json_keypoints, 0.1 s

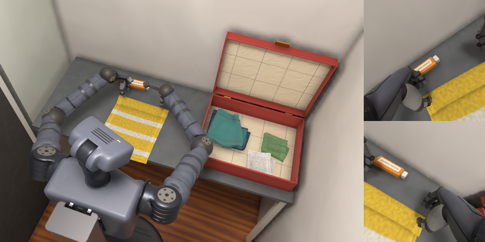R 669 -9 70, -14 12 -98, 99 1 -14, 31, tips 15 24 124, 21 70 126, 4 70 126, -12 71 122, -28 73 109. L 668 200 67, -14 -12 -98, -99 -1 14, 31, tips 15 -24 124, 21 -70 125, 4 -69 125, -13 -70 122, -27 -73 109. Base. Camera -316 -331 1484, 54 12 -83, 31 -95 7
{"right": {"points": [685.7, -23.1, 187.5, 644.0, -9.1, 73.0, 694.3, -8.6, 66.0], "thumb": [15.1, 23.9, 124.3], "index": [21.0, 69.8, 125.7], "middle": [4.2, 69.7, 125.5], "ring": [-12.5, 70.6, 121.5], "little": [-27.8, 72.6, 109.1]}, "left": {"points": [685.1, 214.4, 185.1, 643.1, 199.5, 70.8, 693.3, 199.8, 63.6], "thumb": [14.6, -24.1, 124.1], "index": [20.6, -69.9, 124.9], "middle": [3.7, -69.5, 124.9], "ring": [-12.6, -70.5, 121.8], "little": [-27.3, -72.6, 109.2]}, "base": [0.0, 0.0, 0.000]}

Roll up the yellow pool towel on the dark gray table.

{"right": {"points": [685.6, -23.6, 185.1, 643.9, -9.7, 70.5, 694.5, -9.3, 63.6], "thumb": [15.3, 24.0, 124.3], "index": [21.0, 68.8, 125.8], "middle": [4.2, 69.8, 125.5], "ring": [-12.5, 69.6, 121.5], "little": [-27.8, 71.6, 109.1]}, "left": {"points": [685.1, 214.6, 183.3, 643.7, 199.8, 68.9, 693.1, 200.1, 61.9], "thumb": [15.2, -26.5, 123.7], "ring": [-12.6, -70.1, 121.7], "little": [-27.3, -71.6, 109.2]}}
